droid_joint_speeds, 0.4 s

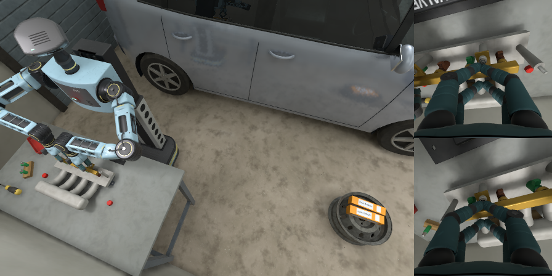R joints 91 34 -103 122 -107 83 -162, 393 -81 956, 19 -6 -98, 30 96 0, 0, tips 18 -5 130, 19 6 130, -19 7 130, -19 -3 130. L joints 70 38 -82 123 -117 91 161, 398 72 957, 21 -4 -98, 21 98 0, 0, tips 16 2 129, 19 -10 131, -19 -6 130, -19 6 130. Torso joints 744. Base. Camera 511 877 1950, -42 -21 -88, -34 94 -6

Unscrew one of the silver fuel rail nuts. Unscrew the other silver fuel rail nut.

[0.00, -0.09, 0.09, -0.08, 0.17, 0.27, 1.03, 0.93, -0.002, -0.061, 0.023, 0.000, 0.078, 0.039, 0.000, 0.067, 0.034, 0.000, -0.077, 0.037, 0.09, 0.10, 0.00, 0.05, 0.21, -0.20, -1.10, 0.86, 0.000, 0.044, 0.004, 0.000, -0.035, 0.009, 0.000, -0.033, 0.009, 0.000, 0.033, 0.009, 0.000, 0.000, 0.000, 0.000]
